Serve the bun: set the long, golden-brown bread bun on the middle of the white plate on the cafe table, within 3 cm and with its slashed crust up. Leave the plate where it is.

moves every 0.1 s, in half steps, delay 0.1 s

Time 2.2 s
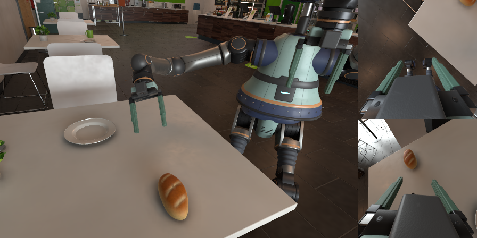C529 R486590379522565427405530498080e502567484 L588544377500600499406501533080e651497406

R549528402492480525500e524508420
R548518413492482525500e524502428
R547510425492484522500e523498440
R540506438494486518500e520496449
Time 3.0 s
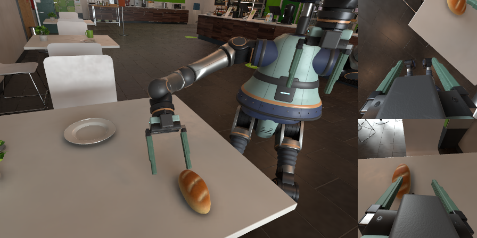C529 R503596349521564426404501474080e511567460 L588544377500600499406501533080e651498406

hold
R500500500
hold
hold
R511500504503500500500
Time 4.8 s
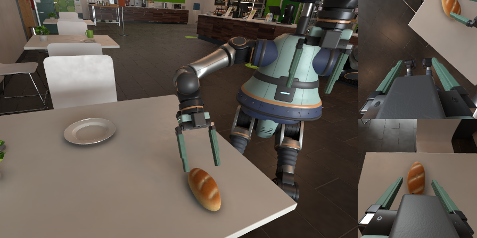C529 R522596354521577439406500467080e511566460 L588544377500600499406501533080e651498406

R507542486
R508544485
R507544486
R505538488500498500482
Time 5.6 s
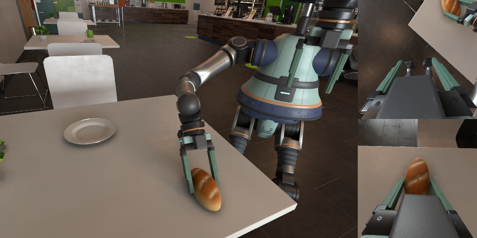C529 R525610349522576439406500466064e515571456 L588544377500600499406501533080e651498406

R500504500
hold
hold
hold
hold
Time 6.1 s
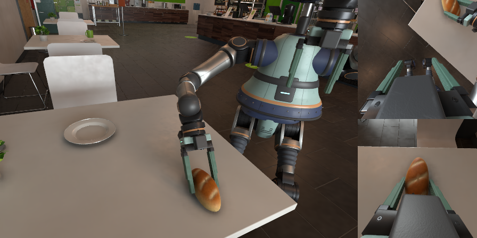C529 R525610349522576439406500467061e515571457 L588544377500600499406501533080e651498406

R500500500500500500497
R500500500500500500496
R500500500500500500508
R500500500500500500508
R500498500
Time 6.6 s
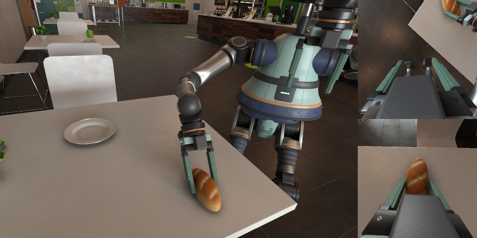C529 R525610349522576439406500466059e515572457 L588544377500600499406501533080e651498406

R500486500
R498470501
R489450506500502500508
R479438512500506500500
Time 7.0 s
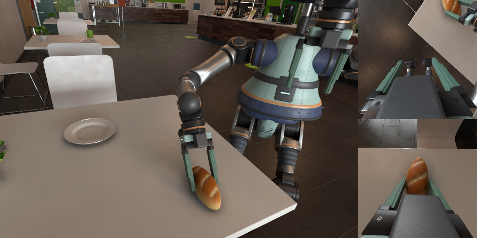C529 R525606350522576439406500467058e514569457 L588544377500600499406501533080e651498406

R456438526500514500500
R435446541500518500508
R422458550499520498500
R416472552499520498500
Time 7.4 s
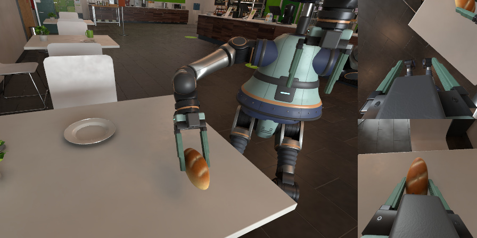C529 R513594356515576437403500477056e508565465 L588544377500600499406501533080e651498406

R413482555500520500508
R411488556500520500500
R411492559500522500500
R412494557500522500508e480482554
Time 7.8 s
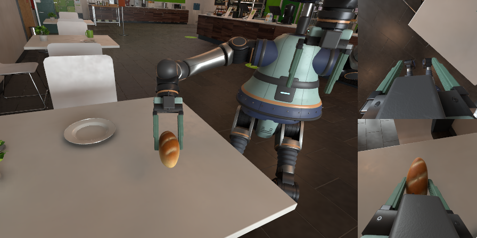C529 R494590368505576435400500493055e502563477 L588544377500600500406501533080e651498406

R411496556500520500500
R410496557500520500500
R412498557501522502500
R411498556501522502500
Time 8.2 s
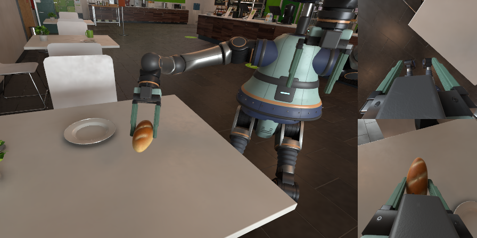C529 R474589381495576435400500509054e499559487 L588544377500600500406501533080e651498406

R411500556500520500508
R411502559500520500500
R411504559500522500500
R414504556500522500500
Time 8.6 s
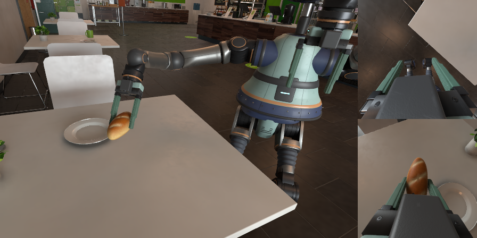C529 R455589394484576437403500524054e498557493 L588544377500600499406501533080e651498406

R412506557500522500500
R412510557500520500500
R420514551500518500500
R432518544500518500500
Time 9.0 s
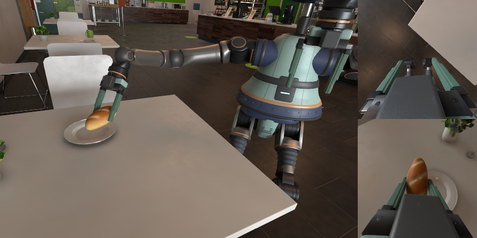C529 R436591406475576440408501539054e498556494 L588544377500600499406501533080e651498406

R453526531501514502500
R473528517500510503500
R488518507
R497504503500502500500
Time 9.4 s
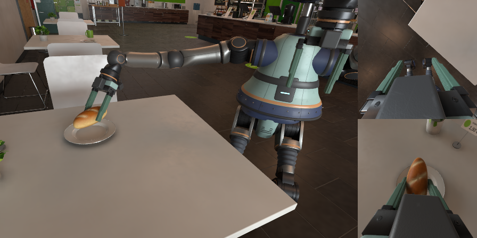C529 R427596412469576443412500547054e498557493 L588544377500600499406501533080e651498406

hold
R502500499
R502504499
R500522500
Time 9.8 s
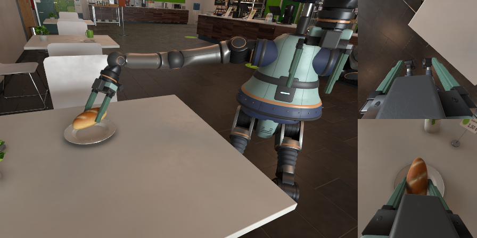C529 R426597412469576443412500548054e498557493 L588544377500600499406501533080e651498406

R500540500e500506500
R499546498
R498538501
R500528500
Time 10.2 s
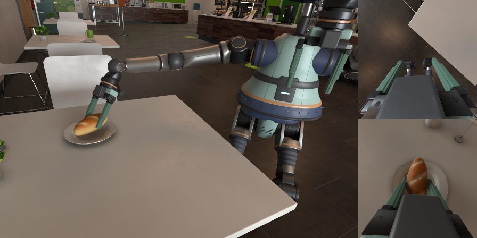C529 R426605412469576443412500548054e499560493 L588544377500600499406501533080e651498406

R500518500
hold
R502504499
hold
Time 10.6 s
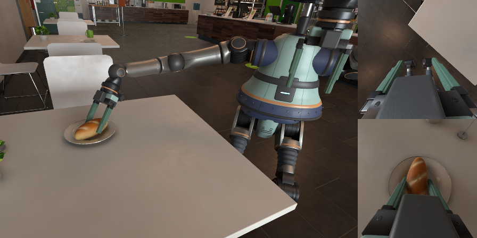C529 R426608412469576443412500548054e499561493 L588544377500600499406501533080e651498406

hold
R502504499500500500526
hold
R500502500
hold
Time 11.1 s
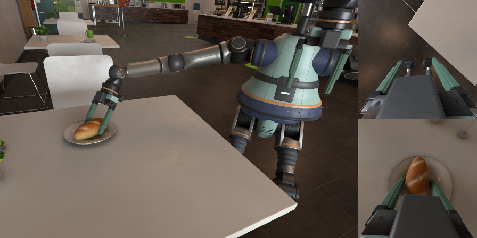C529 R426608412469576443412500548072e499561493 L588544377500600499406501533080e651498406

hold
hold
R503490503
R504474507
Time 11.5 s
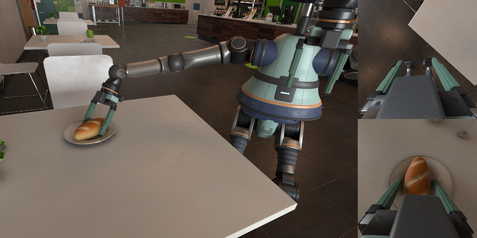C529 R427608412469576443412500548080e499560494 L588544377500600499406501533080e651498406

R507452515
R511430522
R516414528
R519408536
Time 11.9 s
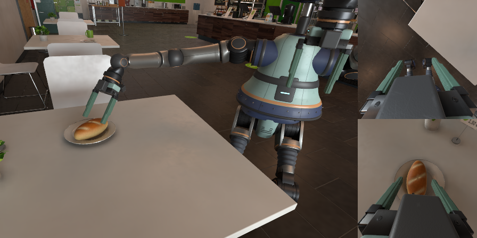C529 R429593417469576443412500548080e498554501 L588544377500600499406501533080e651498406

R519416536
R516434531
R512458521
R505482509
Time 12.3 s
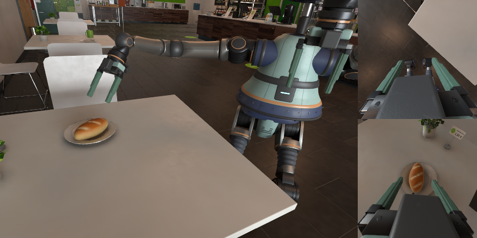C529 R432579423468576443412500548080e498547510 L588544377500600499406501533080e651498406

hold
hold
R500500500
hold
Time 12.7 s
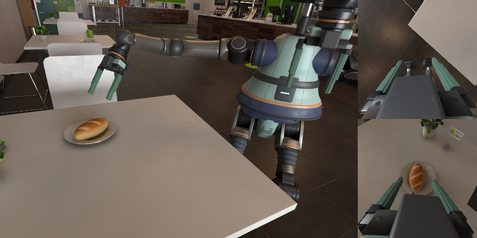C529 R433578424469576443412500548080e498547510 L588544377500600499406501533080e651498406

hold
hold
hold
hold
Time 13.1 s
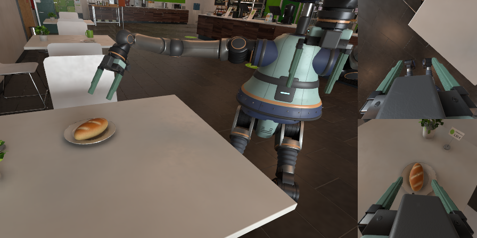C529 R433578424469576443412500548080e498547510 L588544377500600499406501533080e651498406

hold
hold
hold
hold
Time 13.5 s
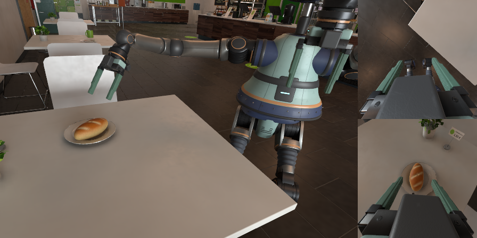C529 R433578424469576443412500548080e498547510 L588544377500600499406501533080e651498406

done
